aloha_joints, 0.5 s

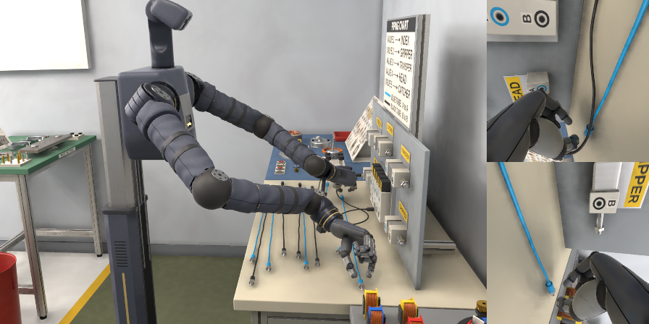R joints 50 42 -74 82 -1 -77 41, 621 -395 37, 4 -76 -65, 100 -1 7, 8, tips 15 30 125, 16 63 126, 6 43 74, -10 40 66, -21 39 60. L joints 58 23 -86 75 3 -88 47, 640 244 38, 6 76 -64, -100 2 -6, 8, tips 15 -30 124, 15 -64 125, 7 -43 74, -10 -41 66, -21 -39 60. Torso joints 772. Base. Camera 473 -1475 604, -12 96 -26, 99 11 -3
[1.018, 0.406, -1.500, 1.304, 0.048, -1.541, 0.816, 0.08, 0.015, -0.030, 0.124, 0.015, -0.064, 0.125, 0.007, -0.043, 0.074, -0.010, -0.041, 0.066, -0.021, -0.039, 0.060, 0.868, 0.735, -1.292, 1.437, -0.022, -1.352, 0.724, 0.08, 0.015, 0.030, 0.125, 0.016, 0.063, 0.126, 0.006, 0.043, 0.074, -0.010, 0.040, 0.066, -0.021, 0.039, 0.060, 0.772, 0.000, 0.000, 0.000]

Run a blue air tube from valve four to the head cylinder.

[1.009, 0.396, -1.502, 1.279, 0.033, -1.529, 0.834, 0.08, 0.015, -0.030, 0.124, 0.015, -0.063, 0.125, 0.007, -0.043, 0.074, -0.010, -0.040, 0.065, -0.021, -0.039, 0.060, 0.850, 0.715, -1.299, 1.396, -0.051, -1.329, 0.747, 0.08, 0.015, 0.030, 0.125, 0.016, 0.063, 0.126, 0.006, 0.043, 0.074, -0.010, 0.041, 0.066, -0.021, 0.039, 0.060, 0.772, 0.000, 0.000, 0.000]
